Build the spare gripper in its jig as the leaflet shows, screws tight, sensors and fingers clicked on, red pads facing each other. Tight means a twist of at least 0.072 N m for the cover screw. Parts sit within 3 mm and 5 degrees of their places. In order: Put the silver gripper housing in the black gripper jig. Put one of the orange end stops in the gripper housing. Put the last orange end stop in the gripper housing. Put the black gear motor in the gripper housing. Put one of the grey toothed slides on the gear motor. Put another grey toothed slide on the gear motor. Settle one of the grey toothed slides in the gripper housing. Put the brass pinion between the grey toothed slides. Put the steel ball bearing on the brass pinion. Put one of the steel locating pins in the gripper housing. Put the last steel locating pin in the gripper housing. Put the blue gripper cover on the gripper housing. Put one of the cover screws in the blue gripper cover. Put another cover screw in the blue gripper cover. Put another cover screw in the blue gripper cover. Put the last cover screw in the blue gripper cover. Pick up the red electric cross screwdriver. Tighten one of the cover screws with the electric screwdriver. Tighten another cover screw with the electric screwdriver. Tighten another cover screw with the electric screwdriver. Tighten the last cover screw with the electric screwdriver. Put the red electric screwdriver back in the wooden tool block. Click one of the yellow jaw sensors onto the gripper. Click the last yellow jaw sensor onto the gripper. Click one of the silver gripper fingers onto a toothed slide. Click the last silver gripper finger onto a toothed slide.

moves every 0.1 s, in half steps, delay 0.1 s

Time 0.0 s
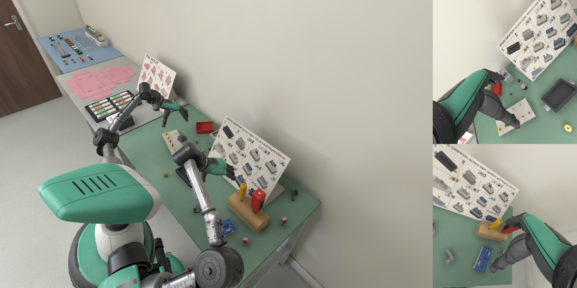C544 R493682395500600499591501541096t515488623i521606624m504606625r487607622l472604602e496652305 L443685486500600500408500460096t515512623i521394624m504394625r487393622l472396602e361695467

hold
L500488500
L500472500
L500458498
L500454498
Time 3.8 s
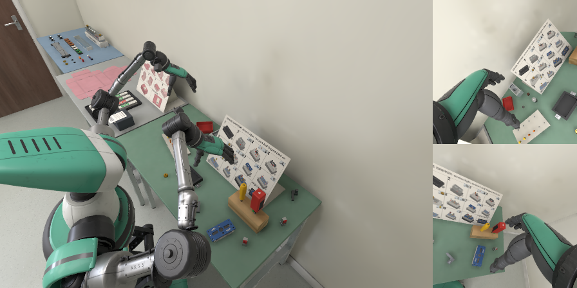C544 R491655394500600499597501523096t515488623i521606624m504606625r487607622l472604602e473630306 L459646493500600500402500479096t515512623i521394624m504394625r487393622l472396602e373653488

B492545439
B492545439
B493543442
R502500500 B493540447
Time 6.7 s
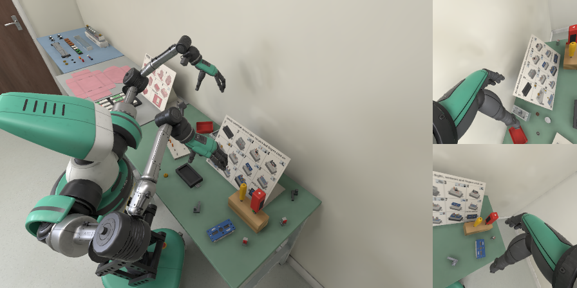C544 R486655393499600499600501491096t515488623i521606624m504606625r487607622l472604602e442630315 L487646496500600500401500511096t515512623i521394624m504394625r487393622l472396602e395642517

hold
hold
hold
hold
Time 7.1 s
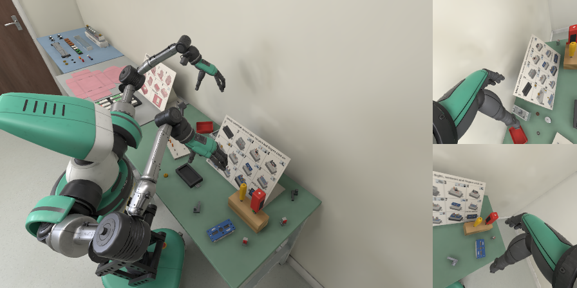C544 R486655393499600499600501491096t515488623i521606624m504606625r487607622l472604602e442630315 L487646497500600500401500510096t515512623i521394624m504394625r487393622l472396602e394642517

L494518510500504500500t500497501i500503501m500504500r500504500l500503502
L488536520500510500500t500491501i500509501m500509500r500510500l500507504e502556516
L486546526500514500500t500489501i500511501m500512500r500512500l500508504e484544512
L484550530502516500500t500484503i500507502m500505500r500506500l500504502e458510502
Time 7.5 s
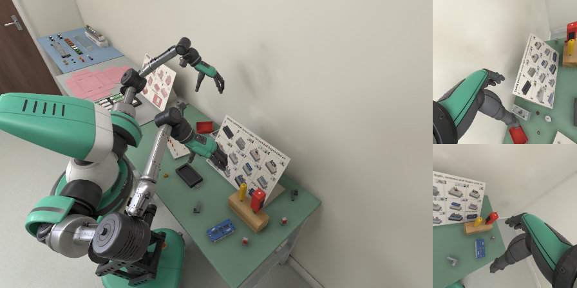C544 R486655393499600500600501491096t515488623i521606624m504606625r487607622l472604602e442630315 L486649499500600500401500514095t515509624i521398625m504398625r488398622l472399604e394648519

L482554532502516500500t500499500i500500499r500501500e446492497
L476570540500520502500t500496500i500502500m500502500r500501500l500501501e442492495
L472588550500526502500t501475498i500514500m500509500
L471602560500528500500t500502499i500500499m500502500l500501500
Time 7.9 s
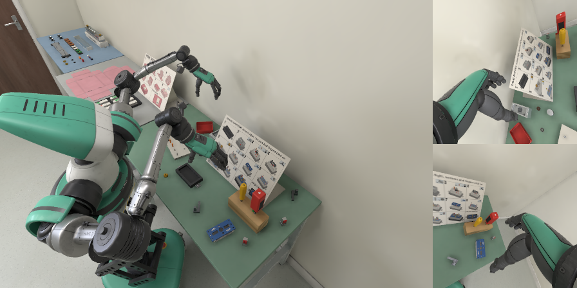C544 R486655393499600500600501491096t515488623i521606624m504606625r487607622l472604602e442630315 L482664507500600500404500530077t515498625i521406626m504405625r488405622l472403606e381649518

L473608562500530500500t500507499i500498499l501500500
L487608556500530500500l500499500
L506610548500532502500i500498500m500499500
L530610538502532502500t500502500
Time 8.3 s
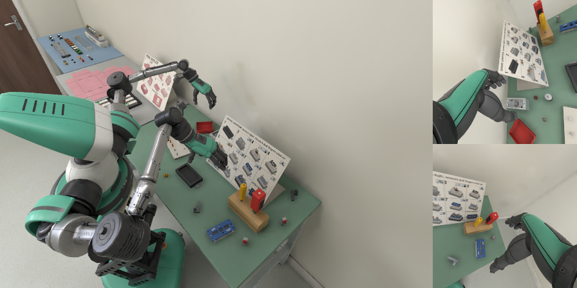C544 R486655393499600499600501491096t515488623i521606624m504606625r487607622l472604602e442630315 L478684518501600500412501547076t515498625i521407625m504406625r488405622l473406607e377651518

L550606532502532500500
L558604527502530500500
L560602523502530500500
L556594521502528500500
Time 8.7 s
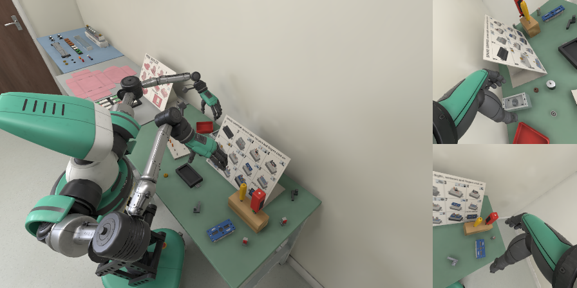C544 R486655393499600499600501491096t515488623i521606624m504606625r487607622l472604602e442630315 L489710526500600500427500569079t515500625i521406625m504406625r488405622l472405607e397661521

L550584518502524500500
L538572514502520500500
L528560512502514500500
L516546508502508500500
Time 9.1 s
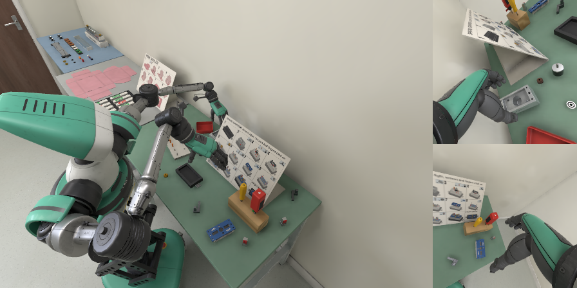C544 R487655393499600499600501491096t515488623i521606624m504606625r487607622l472604602e442630315 L498726530500600500439500579079t515500625i521406625m504406625r488405622l472405607e410669518

L506536502
L502520500
L500506500
hold
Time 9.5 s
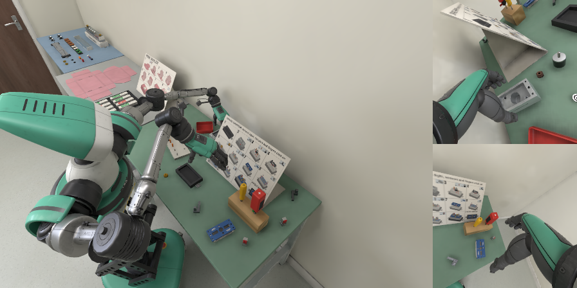C544 R486655393499600499600501491096t515488623i521606624m504606625r487607622l472604602e442630315 L500734531500600500442500581079t515500625i521406625m504406625r488405622l472405607e416672516

hold
L500510496498502500500
L500522492
L500528492
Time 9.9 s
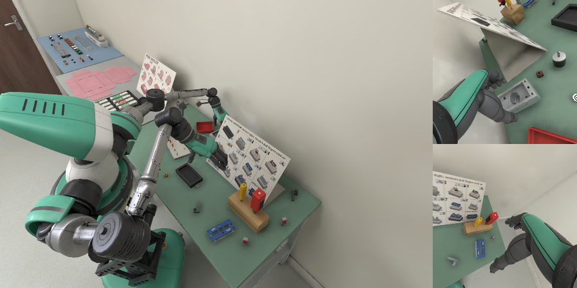C544 R486655393499600499600501491096t515488623i521606624m504606625r487607622l472604602e442630315 L500737530500600499443500582079t515500625i521406625m504406625r488405622l472405607e417673516

L502528496
L500530500
L498530500
L500524500
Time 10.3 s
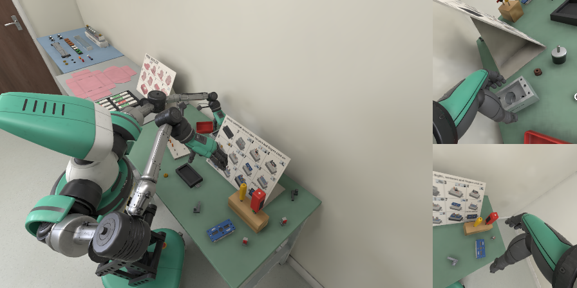C544 R486655393499600499600501491096t515488623i521606624m504606625r487607622l472604602e442630315 L500743529500600499443500582079t515500625i521406625m504406625r488405622l472405607e418675515

L500518500
L500510500
hold
hold
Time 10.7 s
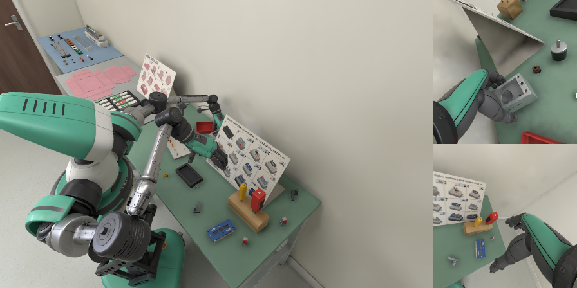C544 R486655393499600499600501491096t515488623i521606624m504606625r487607622l472604602e442630315 L500746529500600499443501582079t515500625i521406625m504406625r488405622l472405607e419677515

Lt500498500i500502500m500503500r500503500
Lt500496500i500504500m500505500r500505500l500502501
Li500505500m500505500r500505500
Lt500496500i500505500m500505500r500505500l500503501
Lt500496500i500505500m500505500r500505500l500504501
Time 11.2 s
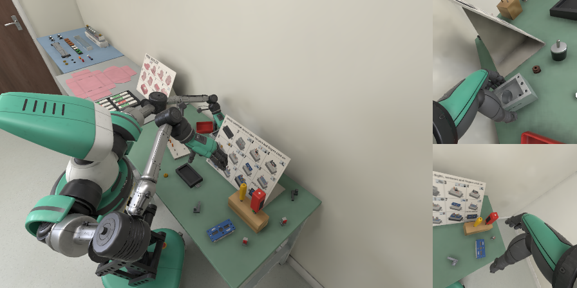C544 R486655393499600499600501491096t515488623i521606624m504606625r487607622l472604602e442630315 L500746529500600499443500582070t515496625i521411625m504412625r488411622l472407608e419677515

Li500505500m500505500r500505500l500503501
Lt500497500i500505500m500505500r500505500l500507501
Lt500497500i500505500m500505500r500505500l500507501
Lt500496500i500505500m500505500r500505500
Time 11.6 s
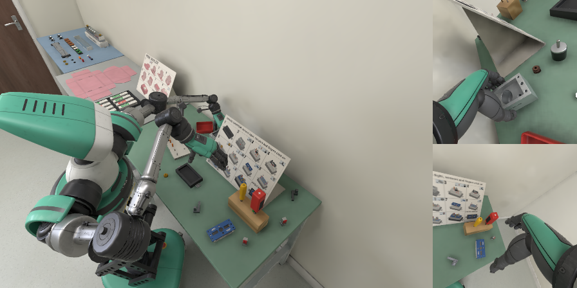C544 R486655393499600499600501491096t515488623i521606624m504606625r487607622l472604602e442630315 L500746529500600499443500582059t515492625i521418625m504418625r488417622l473415610e419677515

Li500505500m500505500r500505500l500504500
Lt500496500i500505500m500501500r500505500l500503500
Lt500496500i500499500m500499500r499500500l500503500
Lt500499500i500501500m500501500r500501500l500505500
Lt500486499i500508499m500505499r500502500
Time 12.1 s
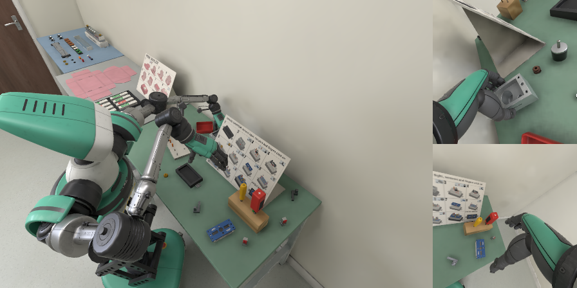C544 R487655393499600499600501491096t515488623i521606624m504606625r487607622l472604602e442630315 L501746529500600499443500582054t515489625i521420626m504419626r487420622l473420610e419677515

Lt501473495i500516497m500509498r501504499l500499500
Lt502464491i499520496m500511497r500505499l500501500
L500496500r500506499l500501500
L500482500t502464491i499521496m500512498l500501500
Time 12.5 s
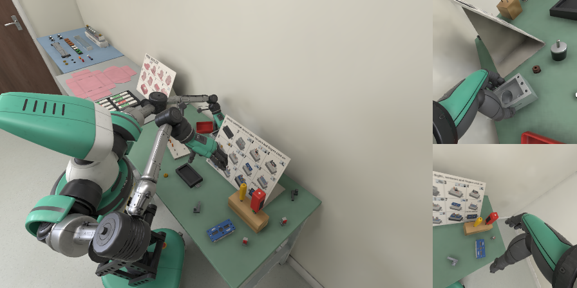C544 R486655393499600499600501491096t515488623i521606624m504606625r487607622l472604602e442630315 L500746529500600499443500582050t515487624i521422625m504421625r487421621l472421610e419677515

L500462500
L500438498l500501500
L500420498t501464490m501512497
L498422498
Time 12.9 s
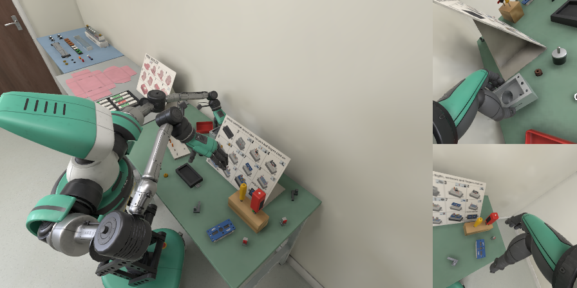C544 R487655393499600499600501491096t515488623i521606624m504606625r487607622l472604602e442630315 L500738530500600499443500582050t516487625i520422625m503422626r487422621l472422610e417674516

L498434498
L500450498
L500464498
L500478498
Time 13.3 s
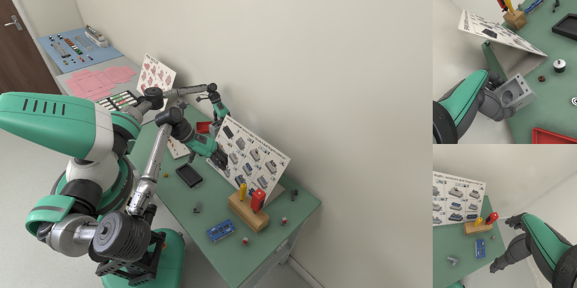C544 R487655393499600499600501491096t515488623i521606624m504606625r487607622l472604602e442630315 L500726530500600500443500582050t516487625i520422625m504422626r487422621l472422610e415671517

hold
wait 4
L498492498
Lt499464490
hold
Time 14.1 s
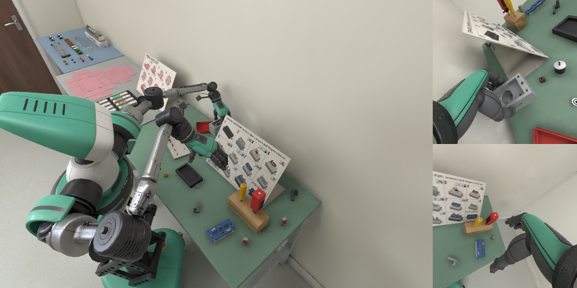C544 R487655393499600499600501491096t515488623i521606624m504606625r487607622l472604602e442630315 L500725530500600499443500582050t516487625i520422625m504422626r487422621l472422610e415670517

L498492498
hold
hold
B500499503
B502494510
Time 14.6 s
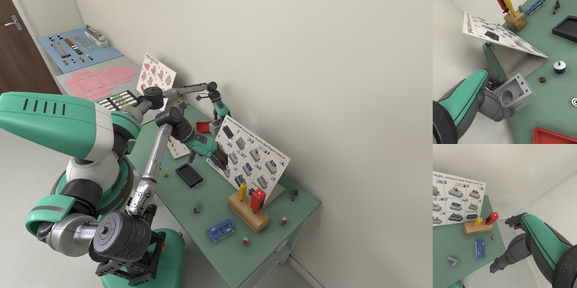C544 R487655394499600499600501491096t515488623i521606624m504606625r487607622l472604602e442630315 L500725530500600499443500582050t515487625i520422625m504422626r487422621l472422609e414670517

B505487521
B507480533
B510473544
B512468553
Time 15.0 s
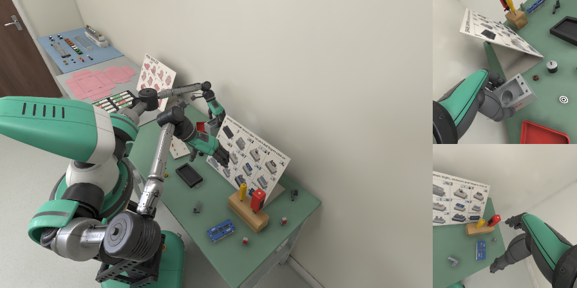C544 R488655396499600499600501501096t515488623i521606624m504606625r487607622l472604602e451630313 L489725532500600499435501576050t515487625i520422625m504422626r487422621l472422609e405670511

B514463562
B516459568
B518456574
B519455577
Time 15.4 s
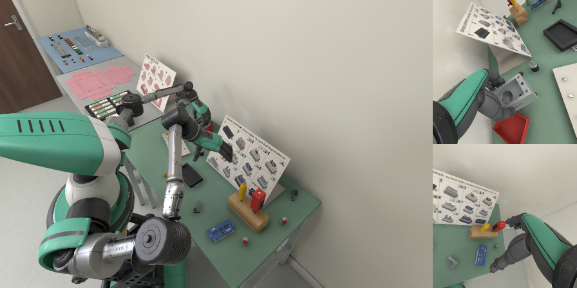C544 R491655399500600499598501518096t515488623i521606624m504606625r487607622l472604602e466630312 L468725534500600499423501564050t515487625i520422625m504422626r487422621l472422609e391670501

B519453579
B519453579
B519454577
B518457573
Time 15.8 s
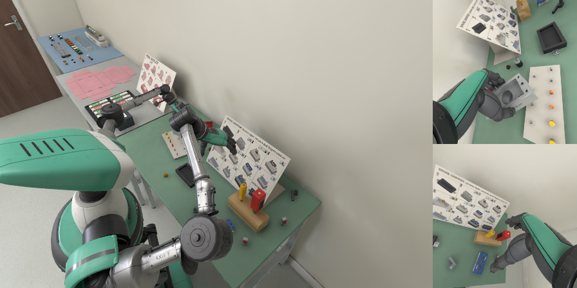C544 R494655404500600499592501540096t515488623i521606624m504606625r487607622l472604602e489630314 L440725530500600500410500544050t515487625i520422625m504422626r487422621l472422609e373670481

B516460568
B514464561
B512468552
B510474543
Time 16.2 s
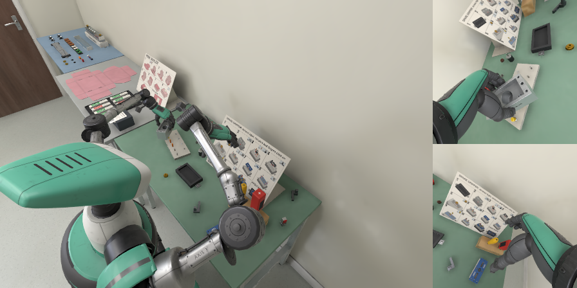C544 R496655410500600499581501559096t515488623i521606624m504606625r487607622l472604602e513630322 L416725522500600500403500524050t515487625i520422625m504422626r487422621l472422609e360670456

B507481532
B504488521
hold
hold
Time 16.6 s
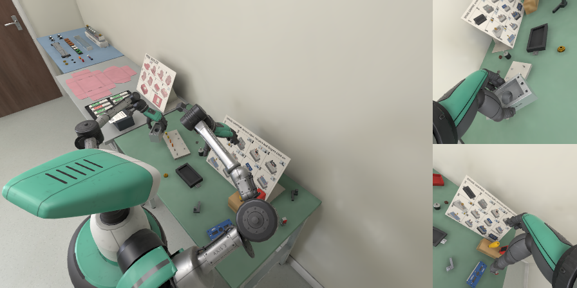C544 R496655412500600499577501564096t515488623i521606624m504606625r487607622l472604602e519630325 L409725518500600500402500517050t515487625i520422625m504422626r487422621l472422609e357670448

hold
hold
hold
hold
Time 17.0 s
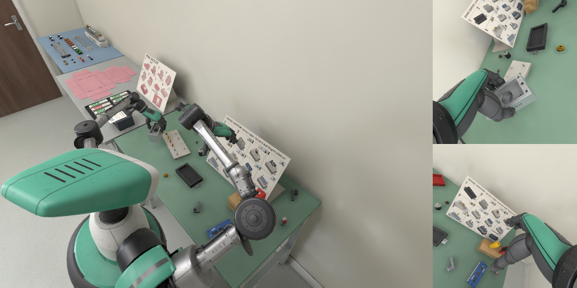C544 R496655412500600499577501564096t515488623i521606624m504606625r487607622l472604602e519630325 L409725518500600499402500518050t515487625i520422625m504422626r487422621l472422609e357670449

hold
hold
L512496482500492500500i501521496r501505499l499501500
L530496462500484500500
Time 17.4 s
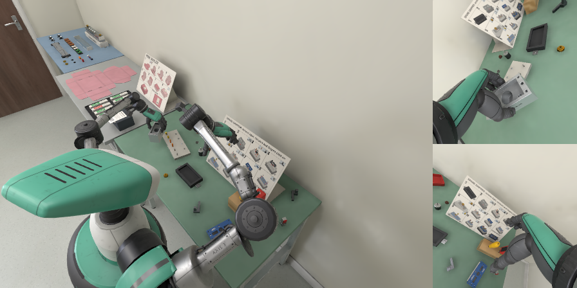C544 R496655412500600499577501564096t515488623i521606624m504606625r487607622l472604602e519630325 L409725518500600500401500517050t515487625i520422625m504422626r487422621l472422609e357670449

L547498438502476500500
L559500421502470500500
L569502407500464498500
L577504401500460498500
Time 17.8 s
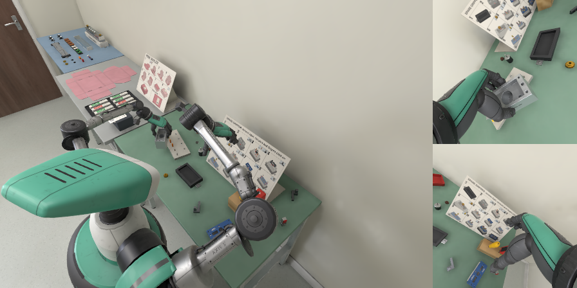C544 R496655412500600499577501564096t515488623i521606624m504606625r487607622l472604602e519630325 L422727502500600500400500494050t515487625i522423626m504422626r488422621l472422609e344663441

L579504397500458498500
L581504397502460498500
L579502399500460498500
L577504401498460498500
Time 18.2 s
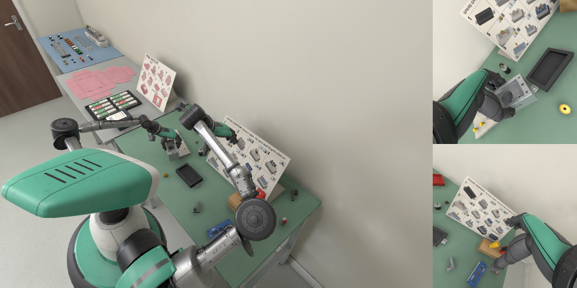C544 R496655412500600499577501564096t515488623i521606624m504606625r487607622l472604602e519630325 L438730480499600500407499464050t515487625i522423626m504422626r488422621l472422609e342659438

L571504409500462498500
L565502417500466498500
L555502431500470498500i499520495l501502500
L545504446500476500500
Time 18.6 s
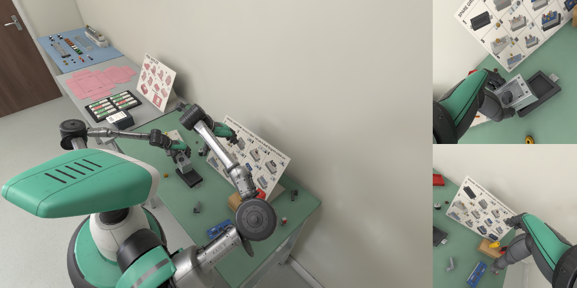C544 R496655412500600499577501564096t515488623i521606624m504606625r487607622l472604602e519630325 L452732462500600500419500442050t515487625i522423626m504422626r488422621l472422609e348666444

L528512466500484500500
L512520484
L502514494
hold
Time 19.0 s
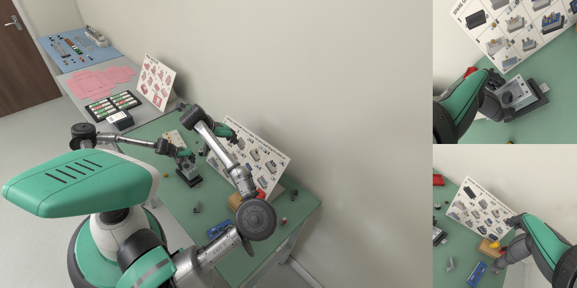C544 R496655412500600499577501564096t515488623i521606624m504606625r487607622l472604602e519630325 L456736458500600500423500436050t515487625i522423625m504422626r488422621l472422609e352671446

hold
L500494498
hold
L502498498
L502502500
L502502500t502463490i499520496
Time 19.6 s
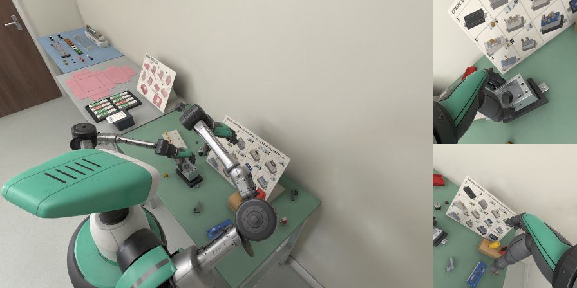C544 R496655412500600499577501564096t515488623i521606624m504606625r487607622l472604602e519630325 L456736457500600500423500436050t515487625i522423625m504422626r488422621l472422609e353672446

L502502500
L504502498
L504502498500498498500
L504502498
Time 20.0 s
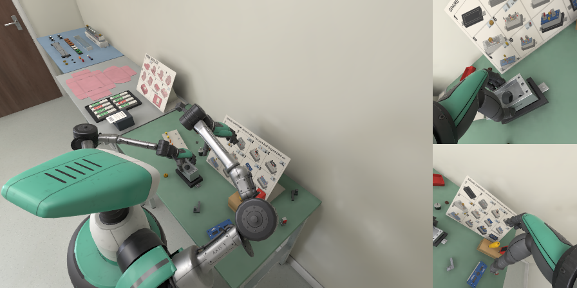C544 R496655412500600499577501564096t515488623i521606624m504606625r487607622l472604602e519630325 L457738458500600500423500436050t515487625i521423626m504422626r488422621l472422609e354673447

L502502498
L502502498
L500502498
L500502498
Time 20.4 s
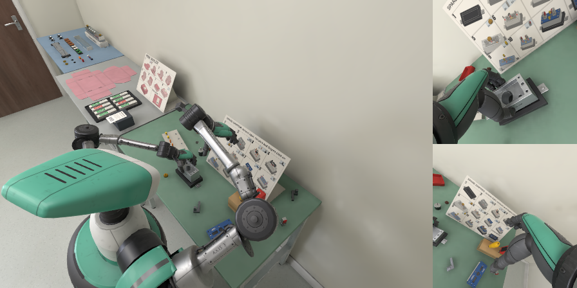C544 R496655412500600499577501564096t515488623i521606624m504606625r487607622l472604602e519630325 L458740458501600500424500435050t515487625i521423626m504422626r488422621l472422609e354674447

L500504498
L500506498
L500494500
hold
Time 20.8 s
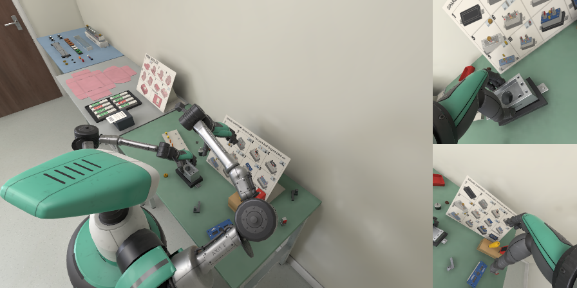C544 R495655412500600499577501564096t515488623i521606624m504606625r487607622l472604602e519630325 L457740458502600500424501435050t515488624i521423626m504422625r488422621l472423609e354674447

hold
hold
hold
hold
